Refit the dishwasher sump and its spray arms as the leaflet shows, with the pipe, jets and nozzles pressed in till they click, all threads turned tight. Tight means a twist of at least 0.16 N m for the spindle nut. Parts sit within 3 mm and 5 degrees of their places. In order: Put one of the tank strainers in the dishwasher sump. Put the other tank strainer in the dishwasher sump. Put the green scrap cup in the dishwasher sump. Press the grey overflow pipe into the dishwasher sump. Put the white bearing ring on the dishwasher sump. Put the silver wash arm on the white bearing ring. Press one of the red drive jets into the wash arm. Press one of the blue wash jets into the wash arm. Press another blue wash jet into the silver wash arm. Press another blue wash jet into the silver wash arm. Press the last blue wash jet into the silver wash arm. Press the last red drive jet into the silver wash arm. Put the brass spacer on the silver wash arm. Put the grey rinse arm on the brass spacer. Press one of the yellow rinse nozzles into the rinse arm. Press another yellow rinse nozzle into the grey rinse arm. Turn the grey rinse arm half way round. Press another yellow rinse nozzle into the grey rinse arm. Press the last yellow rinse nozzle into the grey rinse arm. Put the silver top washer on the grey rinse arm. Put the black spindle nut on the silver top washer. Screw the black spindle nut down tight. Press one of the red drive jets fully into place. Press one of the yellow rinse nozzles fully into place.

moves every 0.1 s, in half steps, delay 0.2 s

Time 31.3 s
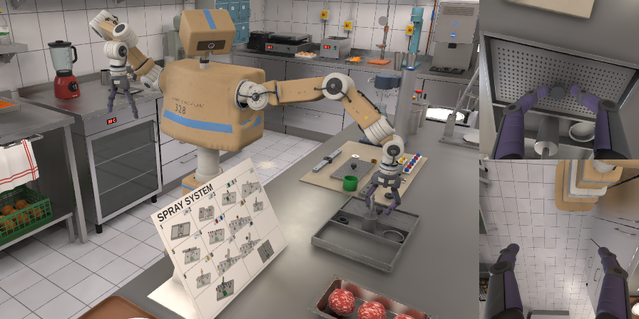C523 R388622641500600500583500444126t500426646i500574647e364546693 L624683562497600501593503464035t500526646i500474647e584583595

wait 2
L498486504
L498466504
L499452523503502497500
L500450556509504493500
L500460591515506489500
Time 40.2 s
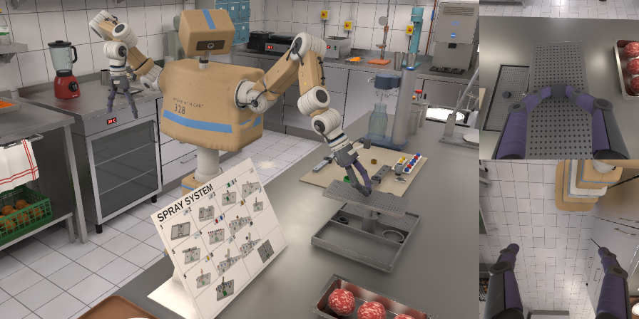C523 R388622641500600500583500444126t500426646i500574647e364546693 L595646522552578466447499415017t500516645i500482646e557554588

L498588506
L499570508
L501548507
L502522505
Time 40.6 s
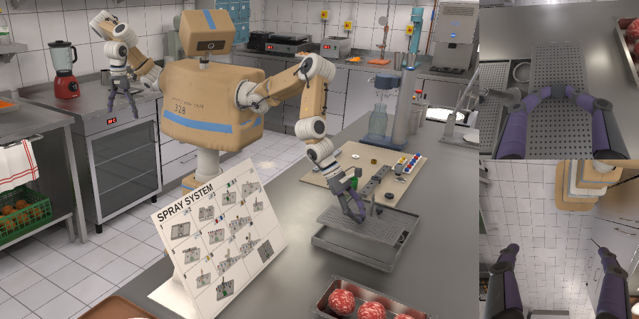C523 R388621641500600500583500444126t500426646i500574647e364546693 L593667520552577463442500419017t500516645i500482646e562568579

L500504504
hold
hold
hold
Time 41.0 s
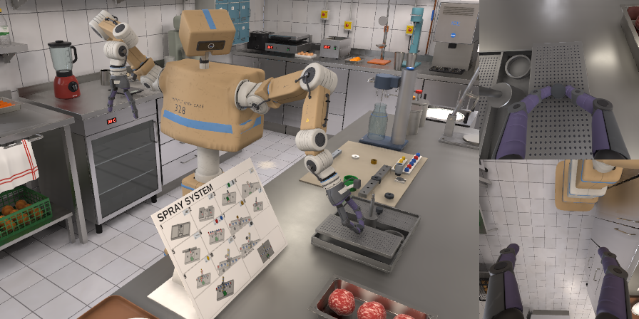C523 R388621641500600500583500444126t500426646i500574647e364546693 L593674520552577463442499418017t500516645i500482646e564573576

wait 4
L498494504
hold
hold
L497496503505500498500
L497498503511500496500
L495502502511500496500
L497504503508500497500
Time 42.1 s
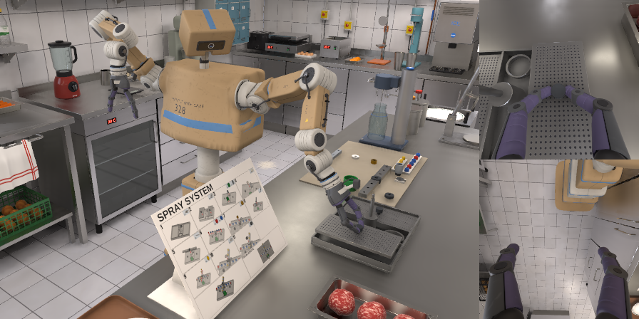C523 R388621641500600500583500444126t500426646i500574647e364546693 L593674520553577465442502418017t500516645i500482646e563573576

L499506502
L500506500
L501506498
L499508497i500538477
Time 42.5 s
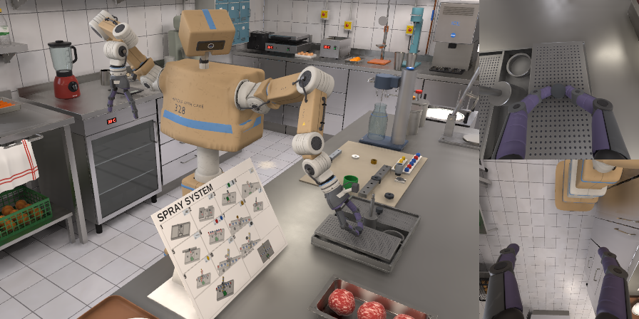C523 R388622641500600500583500444126t500426646i500574647e364546693 L593676520554578468442507419017t500516645i500482646e561575573

L500512500
L499514502
L498510504496502500500
L498506506493502501500
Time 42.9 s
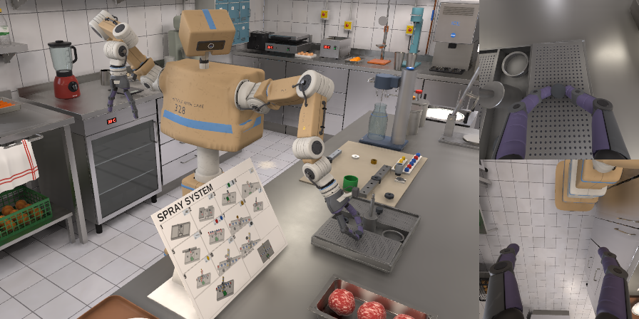C523 R388621641500600500583500444126t500426646i500574647e364546693 L593679519554578468442507419017t500516645i500482646e560578572

L499502508493500501500
L499502506493500501500
L499502506493500501500
L499502508493500501500
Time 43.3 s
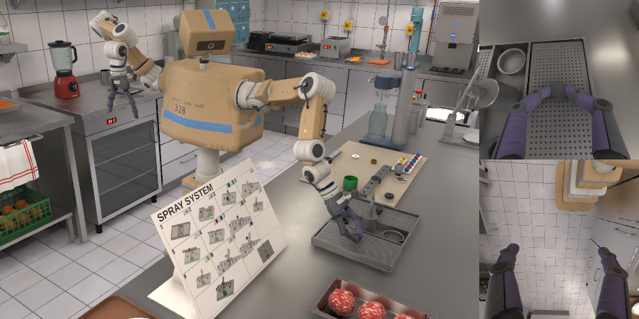C523 R388621641500600500583500444126t500426646i500574647e364546693 L593681519554577465442503419017t500516645i500482646e562580572

hold
hold
hold
L501496503t500487495i500521491
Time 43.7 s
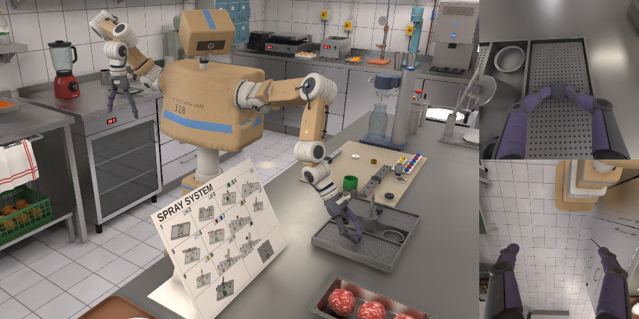C523 R388622641500600500583500444126t500426646i500574647e364546693 L593683520553576462442500419017t500516645i500482646e563580573

Lt500501500i500501500
Lt500502500i500498500
Lt500504500i500496500
Lt500510500i500490500
Lt500524500i500477500
Li500480500
Lt500514500
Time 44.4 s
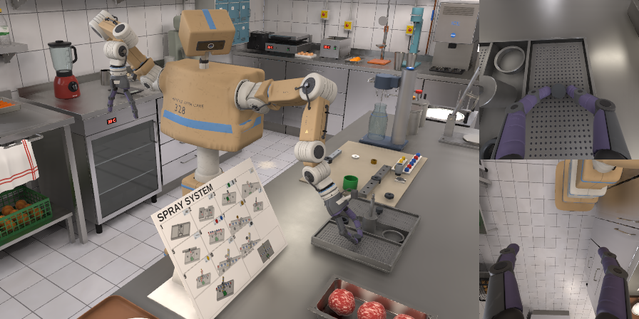C523 R388621641500600500583500444126t500426646i500574647e364546693 L593683520553576462442500419028t500522646i500478646e563581573

Lt500504500i500495500
hold
hold
hold
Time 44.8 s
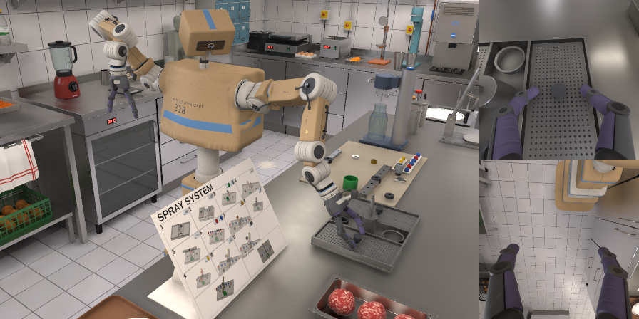C523 R388621641500600500583500444126t500426646i500574647e364546693 L593683520553576462442500419068t500542646i500458647e563581573

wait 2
L498484504
L498466504
L498440510505500504500
L498416521514502513500
L499418543527506524500
L502444571541510537500
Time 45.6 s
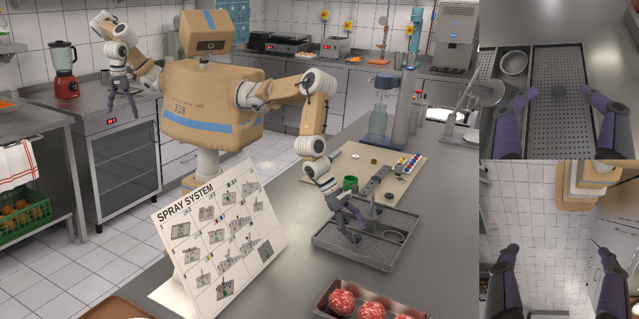C523 R388622641500600500583500444126t500426646i500574647e364546693 L592676520552577463442500419068t500542646i500458647e563575575

L509474595543512542500
L519488613539512541500
L528494623533510536500
L535496628529508530500
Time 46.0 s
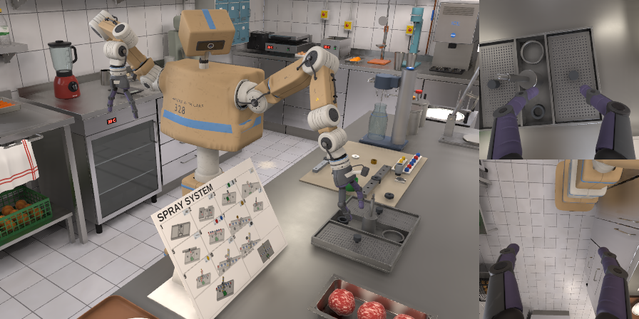C523 R388622641500600500583500444126t500426646i500574647e364546693 L593665534531593481436505423068t500542646i500458647e567562589

L537496627524508525500
L541496628521506522500
L542496627517506520500
L543498629517506520500
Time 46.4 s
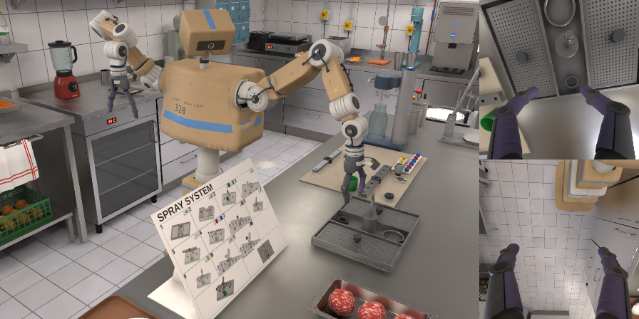C523 R388621641500600500583500444126t500426646i500574647e364546693 L599665560508600499430505429068t500542646i500458647e573558601

L542498627516504520500
L542498625516504518500
L540498619514506517500
L536500609514506517500
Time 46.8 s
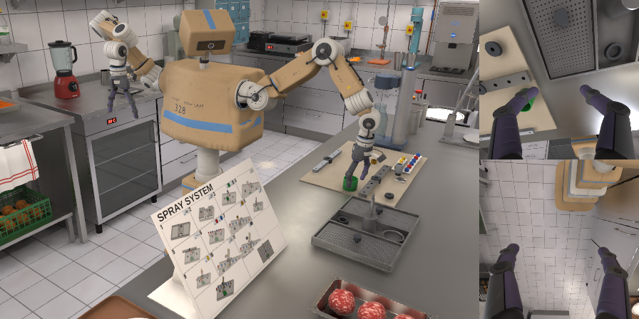C523 R388621641500600500583500444126t500426646i500574647e364546693 L608665586494599511426503432068t500542646i500458647e576557609

L528504586512504514500
L517510557508502508500
L510510533
L503504514502500501500
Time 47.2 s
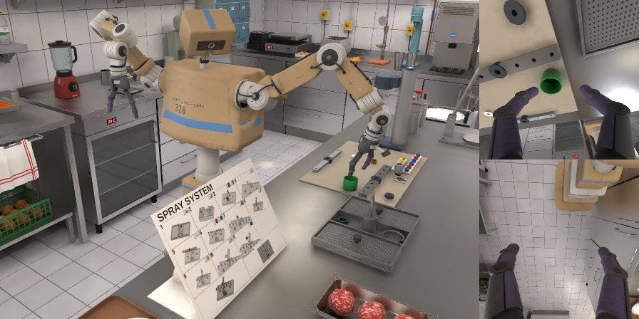C523 R388621641500600500583500444126t500426646i500574647e364546693 L615666609482596520424499435068t500542646i500458647e580561612

hold
hold
hold
hold
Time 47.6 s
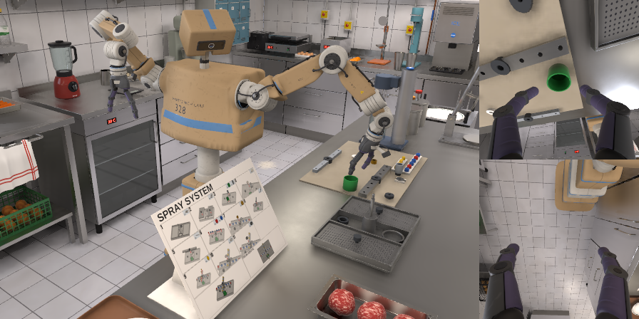C523 R388622641500600500583500444126t500426646i500574647e364546693 L616667613481596522424499436068t500542646i500458647e582563612

hold
hold
L499498502
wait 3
L490510513
L483522525
L482534527
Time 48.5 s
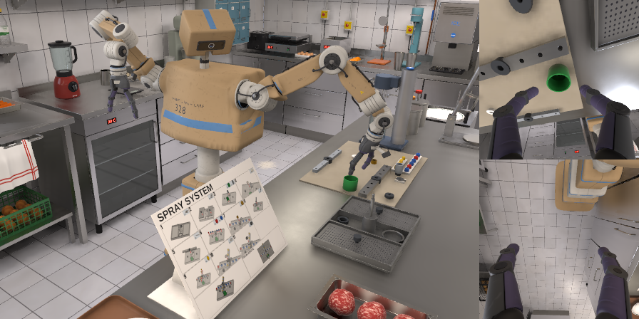C523 R388622641500600500583500444126t500426646i500574647e364546693 L616668613481596522423500436068t500542646i500458647e582563611

L484538522
L490536513
L496528505
L498524504
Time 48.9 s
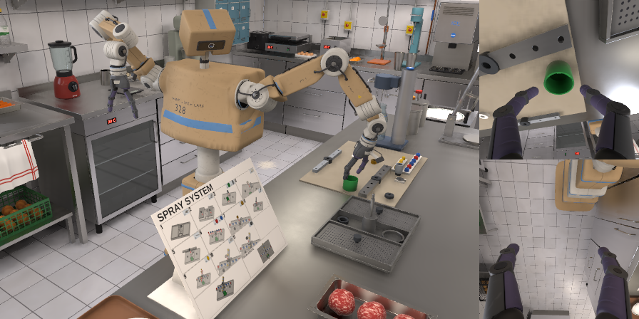C523 R388621641500600500583500444126t500426646i500574647e364546693 L613676617481596522424499436068t500542646i500458647e584566613

L499520502
L500512504
hold
hold
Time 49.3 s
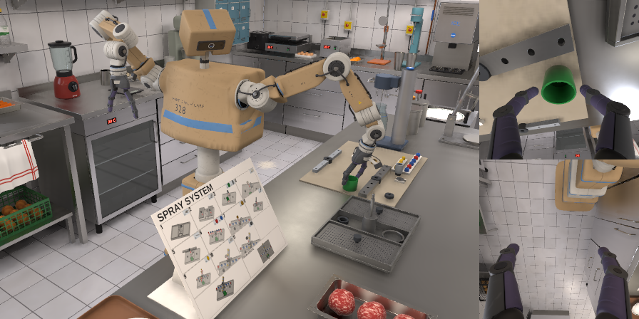C523 R388622641500600500583500444126t500426646i500574647e364546693 L613681617481596522424500436068t500542646i500458647e586569613

L499496502
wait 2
Lt500495500i500505500
L500498500
Lt500495500i500505500
Lt500495500i500505500
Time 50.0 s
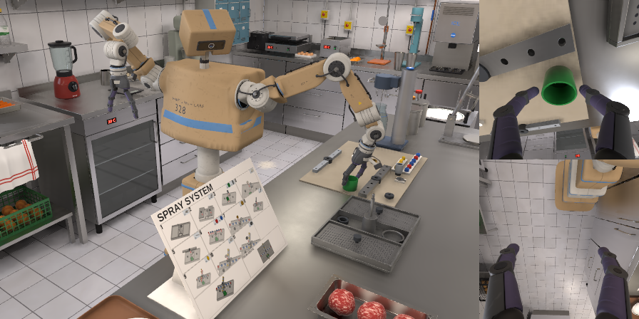C523 R388622641500600500583500444126t500426646i500574647e364546693 L613681617481596522424500436064t500540646i500460647e586570613

Lt500495500i500505500
Lt500495500i500505500
Lt500499500i500505500
Lt500496499i500507499
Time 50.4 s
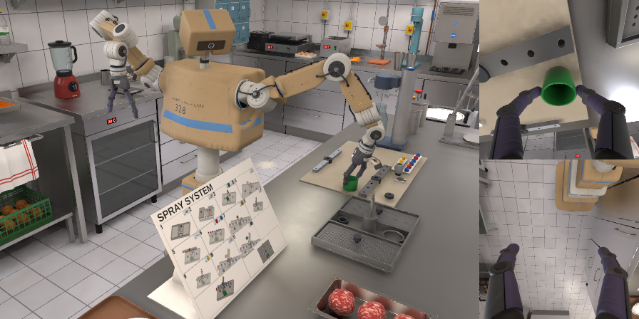C523 R388622641500600500583500444126t500426646i500574647e364546693 L613681617481596522424500436053t500534646i500465647e586570613

Lt500490498i500515497
L498492504t500485497i500520495
L499474502t500486497
L500450500501498498500t500485497i500521495
L506422487500488496500
L514402467499474491500
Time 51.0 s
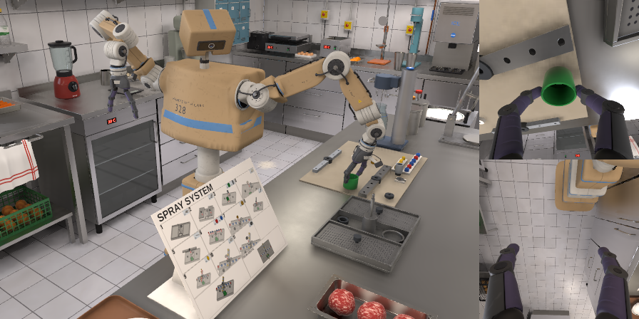C523 R388621641500600500583500444126t500426646i500574647e364546693 L613678617481596522424500435049t500533646i500467647e585568613

L526412439500452485500
L534440416501436483500
L540464406499428482500
L540478406496428483500
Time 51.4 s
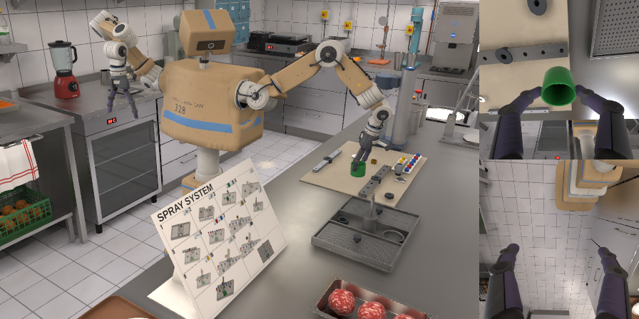C523 R388622641500600500583500444126t500426646i500574647e364546693 L617661607485597518442506418049t500532646i500467647e579559614

L541480404494426482500
L538480405496426485500
L536482406493426486500
L530484410493426486500
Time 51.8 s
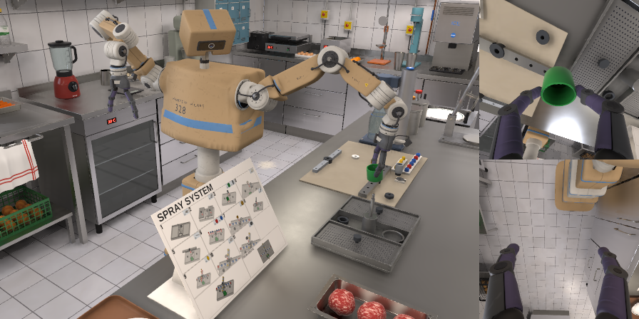C523 R388621641500600500583500444126t500426646i500574647e364546693 L626656586490599509493508401049t500532646i500467647e581563609

L522486418492426488500
L516488422491426492500
L508490430488426493500
L500492433487426494500
